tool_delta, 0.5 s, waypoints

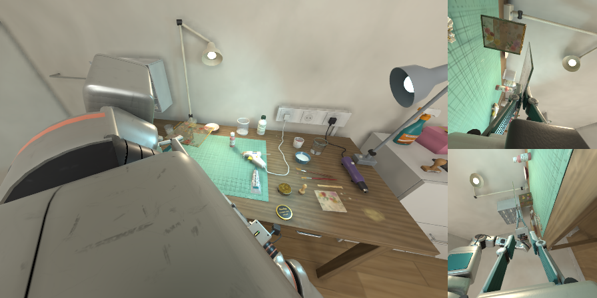R -2 484 279, -61 0 79, 0 100 0, 38. L -231 462 629, 65 1 76, 1 -100 1, 3. Camera 605, 0 64 77, 100 0 0

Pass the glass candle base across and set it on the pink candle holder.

R500500500 L600501532499531500497
